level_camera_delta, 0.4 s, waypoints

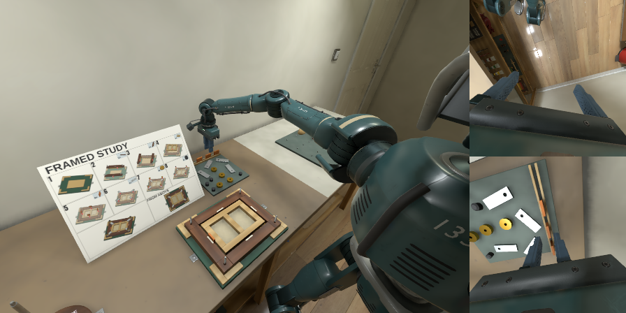R -91 555 856, 1 100 1, -67 0 74, 24. L 141 375 -98, 0 100 0, 21 0 -98, 110. Base. Camera 1432, 4 57 82, 100 -6 0

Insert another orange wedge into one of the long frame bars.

R498534500500500500500 B500500500
